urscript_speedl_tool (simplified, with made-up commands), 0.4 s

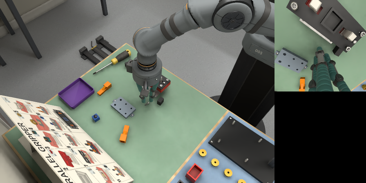R 13 774 511, 0 100 -1, 80 0 60, 19. Base. Camera 809, -3 82 57, 100 3 0

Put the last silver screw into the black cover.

speedl(in_tool([-0.020, -0.034, 0.038, 0.00, 0.00, 0.23]), a=5)
rq_move(218)
set_base([0.000, 0.000, 0.000])
